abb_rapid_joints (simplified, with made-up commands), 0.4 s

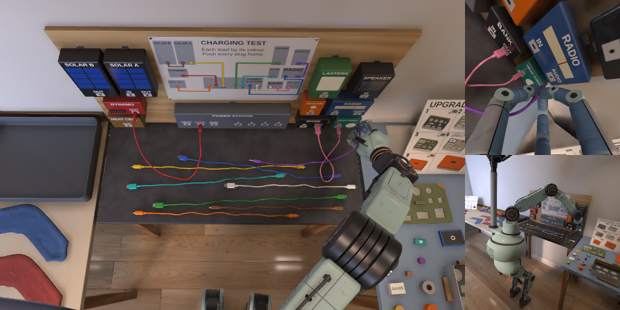R joints 37 47 80 -86 -39 122, 655 -332 944, 82 12 -56, 39 -82 40, 3, tips 0 -13 145, 3 2 140, -10 7 145. Torso joints 263. Base. Camera 172 38 1877, 35 3 -94, 10 -100 1
MoveAbsJ [37.2,46.8,80.2,-86.4,-39.3,121.6], v10, fine, tool0;
g_MoveTo 3.0;
Set_thumb [0.0,-13.1,145.2];
Set_index [2.6,1.6,140.3];
Set_middle [-10.3,6.7,144.9];
Set_torso [262.5];
Set_base [0.0,0.0,0.0];

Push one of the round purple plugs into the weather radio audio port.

MoveAbsJ [36.7,49.7,74.9,-90.1,-40.2,125.1], v60, fine, tool0;
g_MoveTo 0.0;
Set_thumb [0.0,-5.8,141.3];
Set_index [6.6,3.6,143.3];
Set_middle [-4.4,-3.3,139.5];
